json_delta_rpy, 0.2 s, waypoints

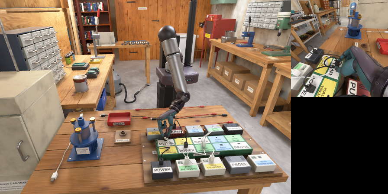R 599 -210 92, 64 -10 -76, -9 -99 5, 5, tips 15 32 124, 16 60 125, 7 45 63, -10 43 56, -22 41 51. Base. Camera 1284 -422 670, -88 14 -45, 16 99 -1

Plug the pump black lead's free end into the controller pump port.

{"arm": {"position": {"x": 0.0, "y": 0.2, "z": -1.2}, "rotation": {"roll": 0.3, "pitch": -0.1, "yaw": -0.5}, "grip": 0.00, "thumb": {"thumb_x": 1.2, "thumb_y": 13.9, "thumb_z": -4.5}, "index": {"index_x": 2.2, "index_y": -13.6, "index_z": -4.5}, "middle": {"middle_x": -0.1, "middle_y": -0.5, "middle_z": 0.6}, "ring": {"ring_x": -0.3, "ring_y": -0.5, "ring_z": 0.1}, "little": {"little_x": 0.6, "little_y": -0.4, "little_z": 0.4}}, "base": {"forward": 0.4, "left": -0.4, "turn_left": 0.0}}
